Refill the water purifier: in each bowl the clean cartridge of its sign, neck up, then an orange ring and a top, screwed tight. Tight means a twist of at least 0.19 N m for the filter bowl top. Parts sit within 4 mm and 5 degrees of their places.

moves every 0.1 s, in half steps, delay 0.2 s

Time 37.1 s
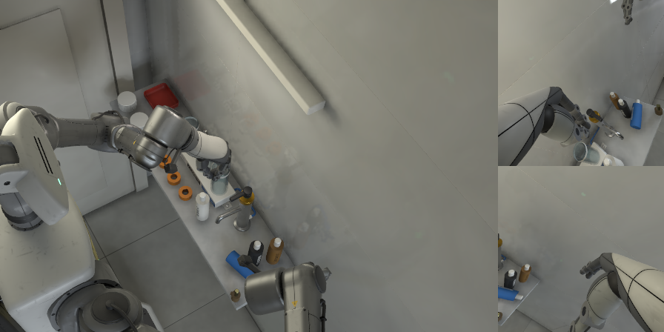C560 R550811351500600500585500553104t509490633i526612635m507613635r490543572e530733254 L503823429501600500401501487000t517456634i525445636m507446635r489456566e431836464

R501540509505498504500t502510500i500490500m500491500e515510512 L494512542t498515500i501485501m500486501r500501504
R504564512515496512500t502510500i500490499m500490500 L491522567t497519500i500482500m500481500r500501505
R508576513524494517500t502510500i500491499m500490500 L489526587i499485500m500485500r500500503
R507576511529492519500t502510500i500491500m500489500 L483528598i499492499
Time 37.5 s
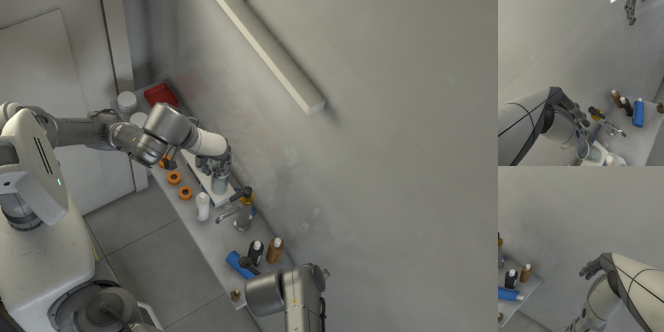C560 R551817352498600503584501554087t510500634i526602636m506605635r490543572e532734256 L502825434500600500401500487014t516465635i526434637m507435636r489457569e425837468

R506570508533492520500t502510500i500491500m500489500 L478528600
R506566508533492520500t502510500i500490500m500489500 L471526602e417496526
R503560510533492522500t502510500i500490500m500490500 L466522598e423494522
R505554510529492519500t502509500i500489500m500490500e526512528 L465518589
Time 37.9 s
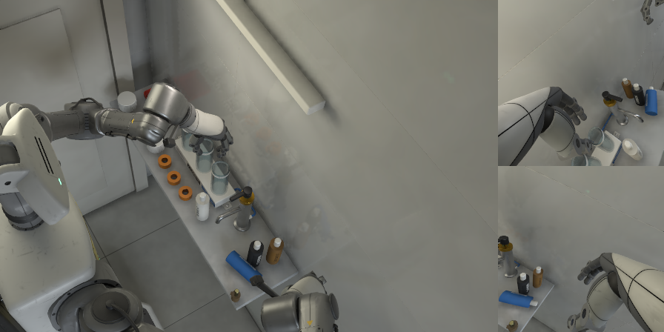C560 R552833355483596522581501559061t512513634i526590635m506590635r490543572e533741255 L499831454500600500401500487036t514475634i525423636m507424635r489457571e408836475

R509546510529496514500t499500500i500499500m500499500e541478563 L463516580
R510544508529496514500i500499500m500499500e551472584 L456514582
R504548508529492519500t500501500i500497500m500497500e549500577 L446512587
R500556506529490521500t501504500i500495500m500495500e543540559 L437510588
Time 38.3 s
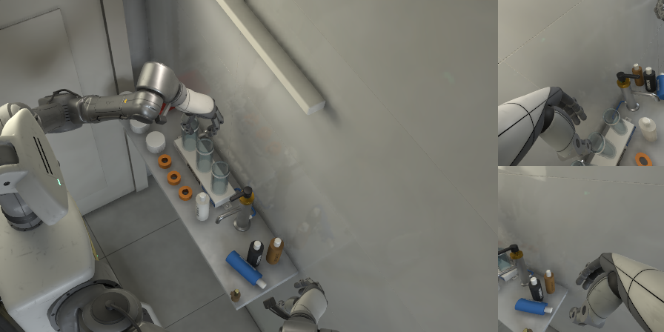C560 R553843358470587540578499563046t514520634i526582635m506582635r490543572e540739265 L492835472501600500401500487036t514476634i525423636m507424635r489457571e393834479

R500556506531492521500t501505500m500496500e535566544 L434506585
R502556507531492521500t500507499i500497499m500497499r500500499e530582536 L431504582
R501554509531492521500t501519496i499490498m500491497r500500497e527590537 L427500581
R500556511531492521500t500500501i500500501m501500500r499500500e523594542 L425502582e434476502
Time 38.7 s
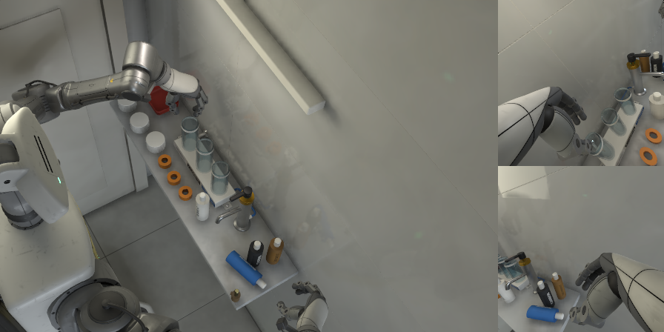C560 R554854361454571554574497567038t514523634i526577635m506577635r490543572e547750275 L480837490501600500401501487036t514476634i525423636m507424635r489457571e377830481

R500558513531492519500t499495501i500503501m500503501r500500501e518602545 L424502579e440480502
R501560515531494519500e511610546 L422502577499498502500e442478501
R501556515533494520500 L420496576e445472500
R497562516533494522500 L426498567
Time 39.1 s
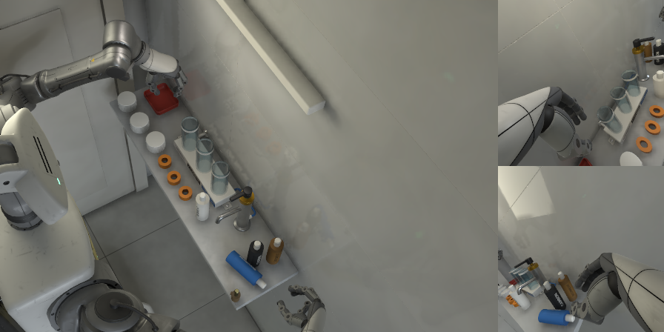C560 R554865363441550563570493571033t515526634i525576635m507576635r489543571e551770283 L464837506501600500401501487036t514476634i525423636m507424635r489457571e363825480

R496564518531492521500 L433498557
R494568523531492521500 L449496544
R491572526531494519500 L464496530
R485572531529496519500 L480498516
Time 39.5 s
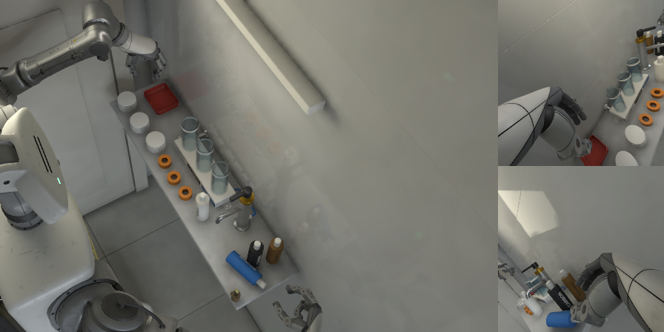C560 R553877367431525568567487573035t514525634i525576635m506577635r490543571e547796295 L450837519500600499401500487036t514476634i525423636m507424635r489457571e353820480

R480568533526496517500
R476554532517496512500
R476534526509500505500
R483516517
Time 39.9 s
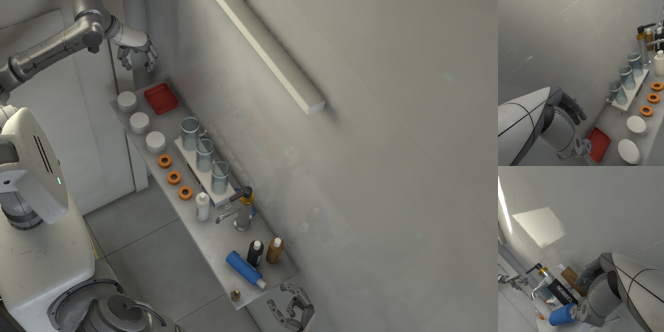C560 R550890373426502567565482573035t514525634i525576635m506577635r490543571e532825311 L447837523500600500401500487036t514476634i525423636m507424635r489457571e352819480

R491506507
hold
hold
hold
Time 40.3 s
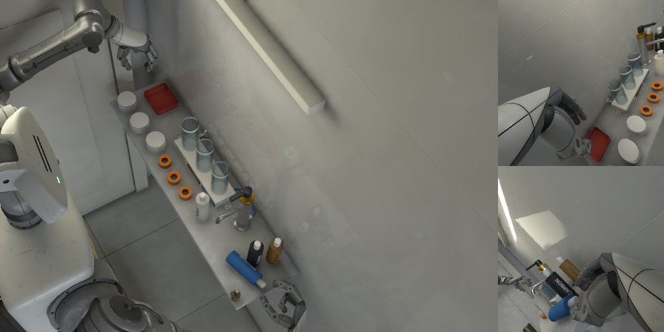C560 R547894376426500567566481573035t514525634i525576635m506577635r490543571e529828314 L446837523500600500401500487036t514476634i525423636m507424635r489457571e352819480

hold
L499498497
R497496497 L500498494
hold
hold
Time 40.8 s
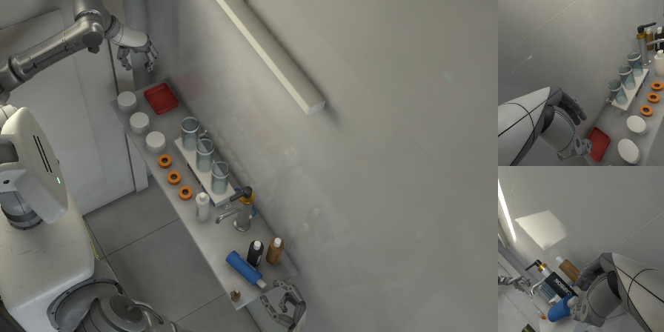C560 R547893376426500567566481573035t514525634i525576635m506577635r490543571e530828314 L447837523500600500401500487036t514476634i525423636m507424635r489457571e352819480

R499496497
hold
R498498499t500502500i500498500m500499500
R491504507t501505500i500495500m500496500
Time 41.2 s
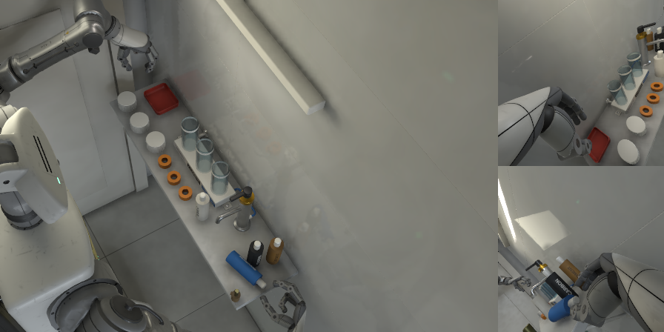C560 R547893376426500567566481573035t514525634i525576635m506577635r490543571e530828313 L447837522500600500401500487036t514476634i525423636m507424635r489457571e352819480

R482510515m500496500
R476508519t501504500i500495500m500496500
R476504519t500503500i500495500m500496500
R485498512t500503500i500495500m500496500
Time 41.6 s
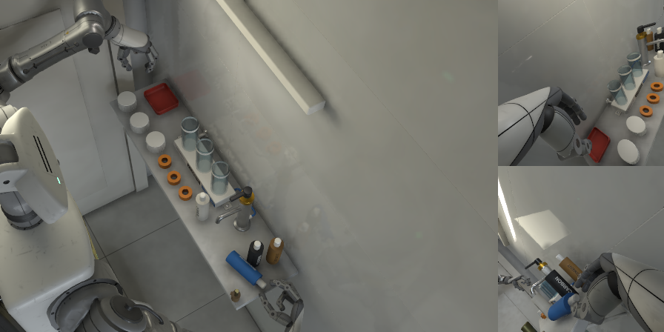C560 R544895379426500567566481573026t515530634i525571635m506573635r490543571e529829315 L447837522500600500401500487036t514476634i525423636m507424635r489457571e352819480

R493498502t500503500i500495500m500496500
Rt500503500i500495500m500496500
Rt500503500i500495500m500496500
Rt501503500i500499500m500496500
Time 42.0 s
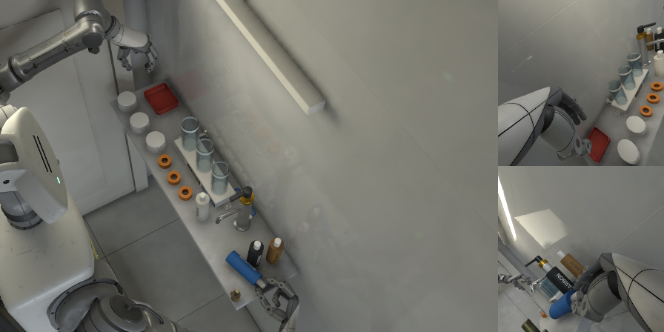C560 R542895380426500567566481573016t516534634i526565636m506568635r490543571e530828314 L447837522500600500401500487036t514476634i525423636m507424635r489457571e352819480

Rt501504500m500496500
Rt500499500m500495500
Rt500502499i500497499m500499499
Rt500505499i499496499m500499499r500500498
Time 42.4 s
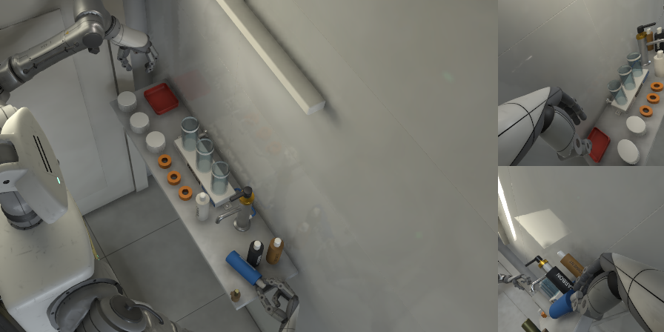C560 R542895380426500567566481573013t516535634i526564636m506564636r490543571e530828314 L447837522500600500401500487036t514476634i525423636m507424635r489457571e352819480

Rm500501499r500500497
Rm500499499r500500497
Rt500504499i500497499r500500497
Rt500505498i500496499m500498499
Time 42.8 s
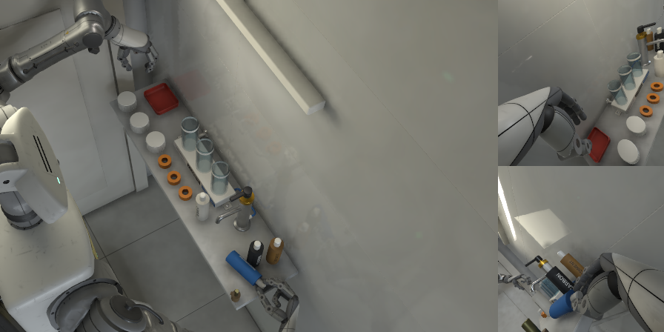C560 R542895380426500567566481573012t516536634i525563636m506564635r490543569e530828314 L447837522500600500401500487036t514476634i525423636m507424635r489457571e352819480

Rt500506498m500497499r500501497
Rt500507498i499496499
Rt500507499i499496499r500501497e494506492
Rt500507498e493508485
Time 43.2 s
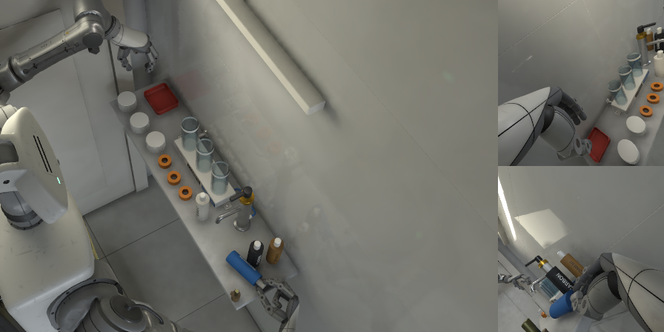C560 R542895380426500567566481573011t516536634i526562636m506564635r490544565e530828314 L447837522500600500401500487036t514476634i525423636m507424635r489457571e352819480

Rt500506498r499501498e491508482
R499494497499500497500
R497488497496502494500e516480461
R493480495491504488500
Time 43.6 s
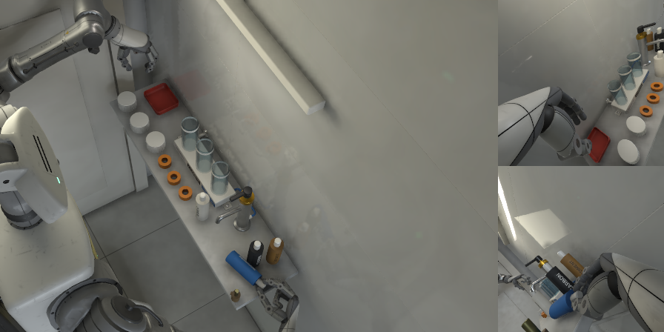C560 R542895380426500567566481573011t516536634i526562636m506564635r489545563e529829310 L447837522500600500401500487036t514476634i525423636m507424635r489457571e352819479

R488472492488508485500t500507498
R484464490486512480500t500508498i499495498m500497499r500501499
R478458490486514474500t501509498m500496499r500501498
R474454491485516469500t501510498i499494498
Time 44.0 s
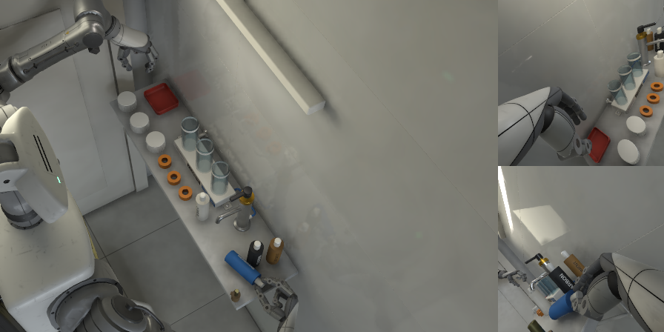C560 R541891380430513571568480571011t516536634i526562636m507564635r489546562e536818296 L447837522500600500401500487036t514476634i525423636m507424635r489457571e352819479

R470456494483516469500t501509497
R470458496483514469500t500509497
R468460500483512469500t500509497
R470462502483512469500
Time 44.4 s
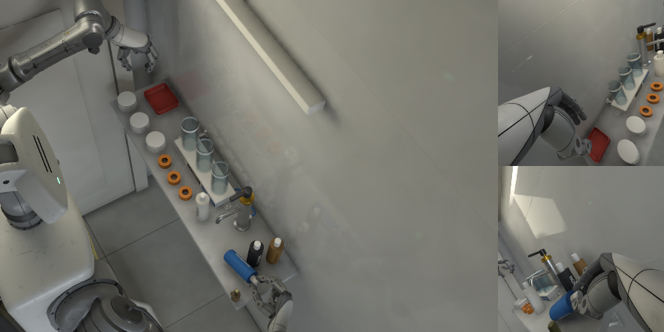C560 R536883379444535575570473566010t516536634i526562636m507563635r489547561e538805279 L447837522500600500401500487036t514476634i525423636m507424635r489457571e352819480

R468464506483512469500
R468466508483510469500
R466466512481506470500
R469468515479504469500
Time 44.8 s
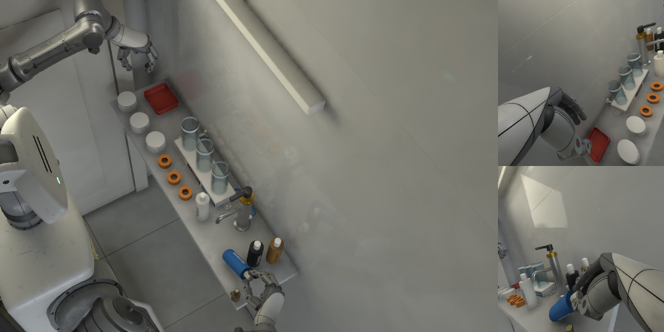C560 R530877381460555573569465564010t516536634i526562636m507563635r489547561e534801267 L447837522500600500401500487036t514476634i525423636m507424635r489457571e352819480

R467470520476504471500
R465472526476500472500
R468472525476498477500e366628470
R476472521476496479500e375624501
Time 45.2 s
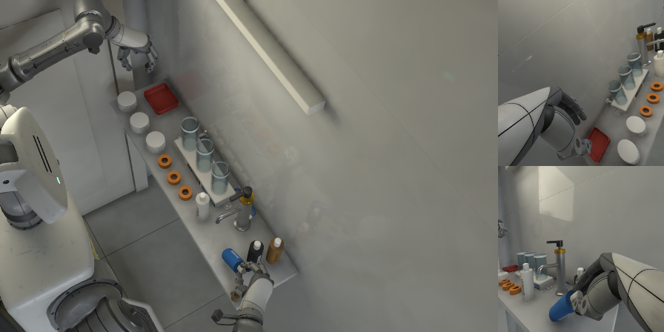C560 R524872385474574563562463569010t516536634i526562636m507563635r489547561e520811257 L447837522500600500401500487036t514476634i525423636m507424635r489457571e352819480

R486476523472498477500e424590529
R489476530467496480500e487550550
R491476537466496482500e531528564
R491474539465496486500e546520575
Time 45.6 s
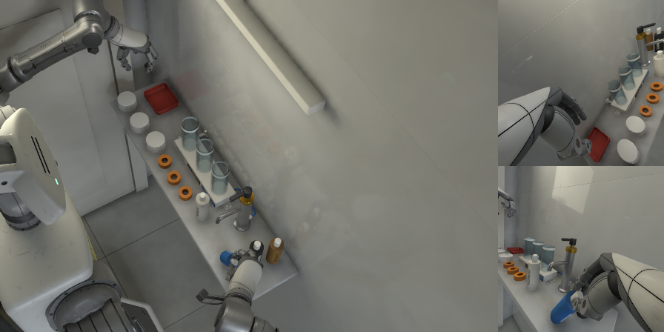C560 R520868389485587546555469578010t516536634i526562636m507563635r489547561e504830260 L446837522500600500401500487036t514476634i525423636m507424635r489457571e352819480

R488476540464498487500
R488476540463498489500
R485482542463498489500
R488486540463500489500e565492612
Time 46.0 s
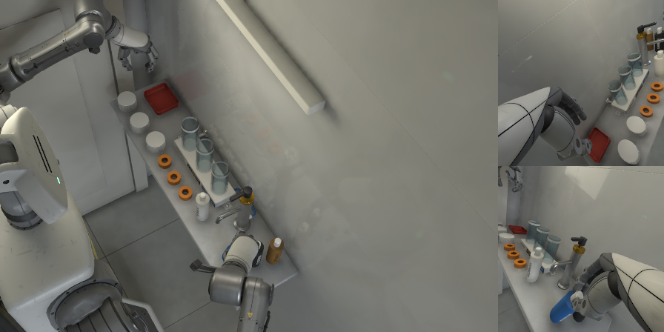C560 R519864397493597523551484584010t516536634i526562636m507563635r489547561e512835277 L447837522500600500401500487036t514476634i525423636m507424635r489457571e352819480

R490492535469500491500e562480600
R494494523477500492500e546482575
R497498509487500495500e522492541
hold
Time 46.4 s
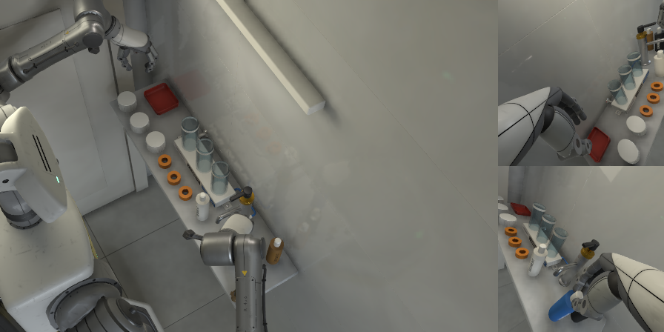C560 R517862404499600502550499586010t516536634i526562636m507563635r489547561e523832297 L447837523500600500401500487036t514476634i525423636m507424635r489457571e352819480

hold
hold
hold
hold
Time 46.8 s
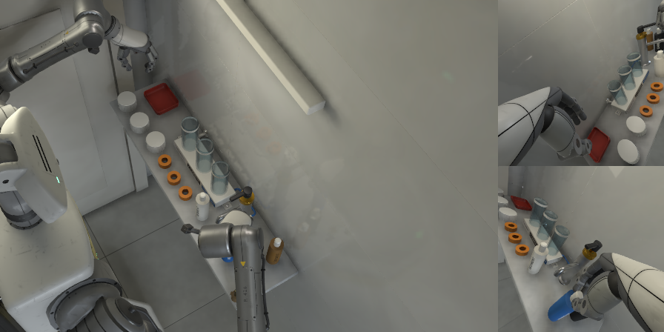C560 R517862404500600500551500586010t516536634i526562636m507563635r489547561e524832299 L447837522500600500401500487036t514476634i525423636m507424635r489457571e352819480

R500500500
hold
R499500497
hold
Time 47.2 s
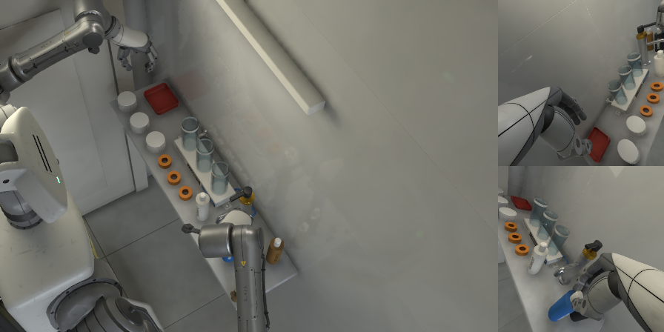C560 R517862404500600500550500586010t516536634i526562636m507563635r489547561e524832299 L447837522500600500401500487036t514476634i525423636m507424635r489457571e352819480

hold
R497480497
R494460498
R483434500500498500500
R466418501500496500500
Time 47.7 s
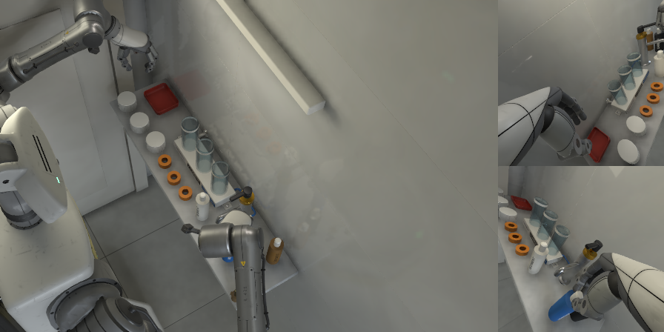C560 R517860404500600500550500586010t516536634i526562636m507563635r489547561e525831300 L447837522500600500401500487036t514476634i525423636m507424635r489457571e352819480

R441414505500494500500e542464557
R419422508500492500500e538464573
R405438511500490500500e539456588
R400450518499490502500e542442604
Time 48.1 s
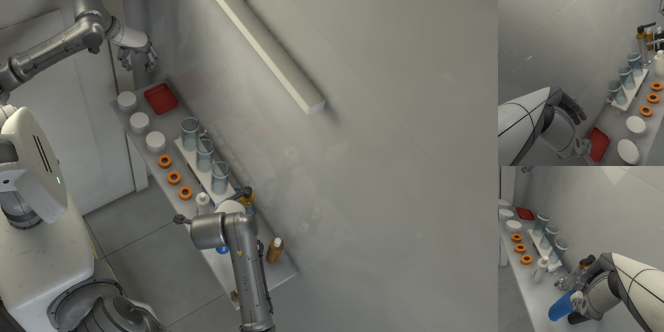C560 R508845405500600500548499588010t516536634i526562636m507563635r489547561e532825310 L447837522500600500401500487036t514476634i525423636m507424635r489457571e352819480

R414454540499490502500e546420622
R439452566499490502500e540406628
R479456586499490502500e525420604
R514460594499488502500e508444573
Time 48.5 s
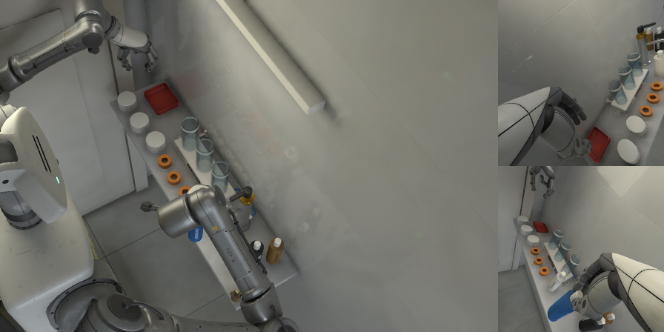C560 R490835411500600501542499591010t516536634i526562636m507563635r489547561e540811334 L447837522500600500401500487036t514476634i525423636m507424635r489457571e352819480

R539466594500490500500e506458549
R552470592502490501500e504466537
R559474593502492501500e501472534
R559478591502492501500e498474535
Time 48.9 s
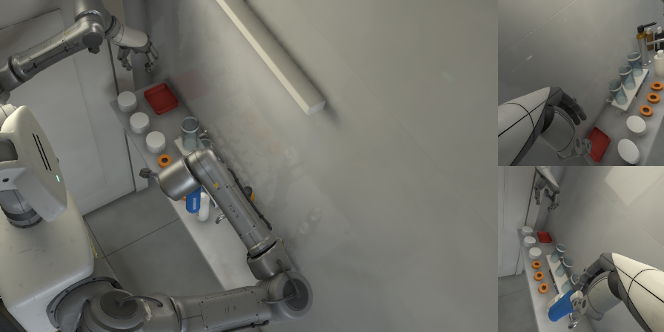C560 R493828430500600499535501594010t516536634i526562636m507563635r489547561e542800346 L447837522500600500401500487036t514476634i525423636m507424635r489457571e352819480

R555484585503494499500e497478533
R547490572503496499500e493484532
R535498550
R524506529
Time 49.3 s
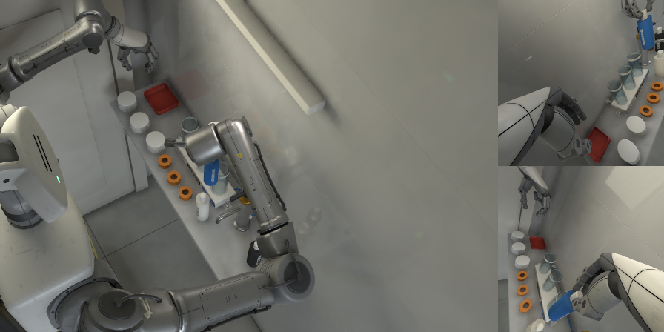C560 R504824449500600499530501595010t516536634i526562636m507563635r489547561e541795353 L447837522500600500401500487036t514476634i525423636m507424635r489457571e352819480

R512506513
hold
hold
hold
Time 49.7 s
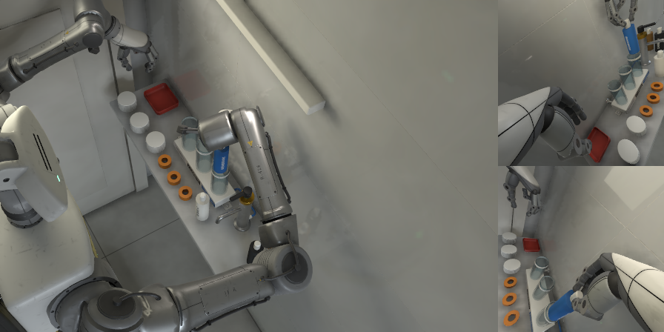C560 R509825455500600499530501595010t516536634i526562636m507563635r489547561e540795355 L447837522500600500401500487036t514476634i525423636m507424635r489457571e352819479

hold
hold
hold
R498496495
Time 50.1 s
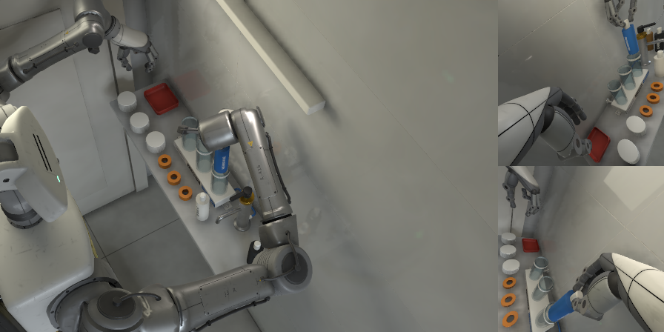C560 R509825455500600500530500595010t516536634i526562636m507563635r489547561e540795355 L447837522500600500401500487036t514476634i525423636m507424635r489457571e352819479

hold
hold
hold
R499504502
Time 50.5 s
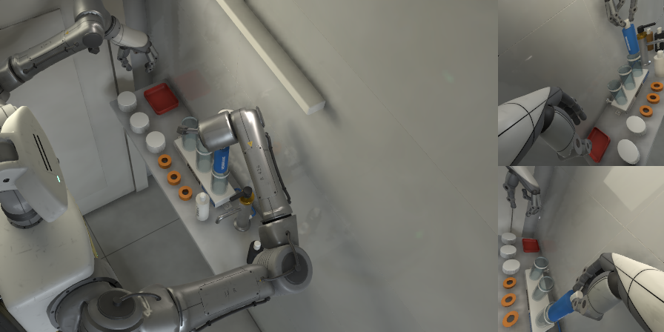C560 R508825455500600500530500595010t516536634i526562636m507563635r489547561e540795355 L447837522500600500401500487036t514476634i525423636m507424635r489457571e352819480

R501510504
R501516504
R500518500
R499528497
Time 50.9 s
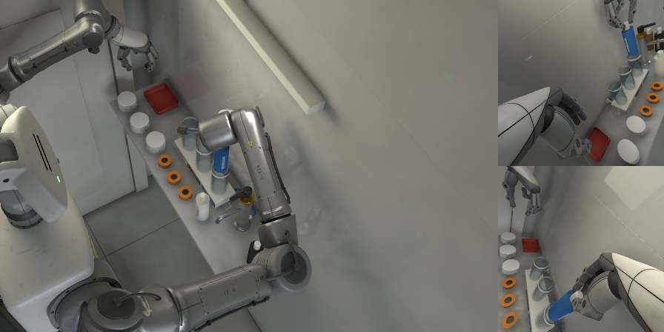C560 R509827456500600500530500595010t516536634i526562636m507563635r489547561e540796355 L447837522500600500401500487036t514476634i525423636m507424635r489457571e352819480

R499540496e491530490
R500558494t501508498m500495498
R499572491
R499580491
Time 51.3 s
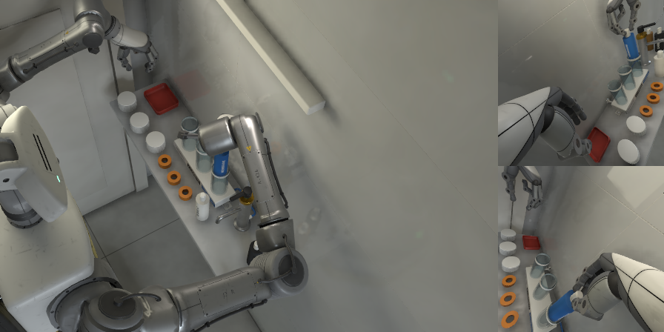C560 R509836456500600500530500595010t516536634i526562636m507563635r489547561e538801354 L447837522500600500401500487036t514476634i525423636m507424635r489457571e352819480

R499578491502500501500e483544483
R500568494e482542485
R498556495
R499538497
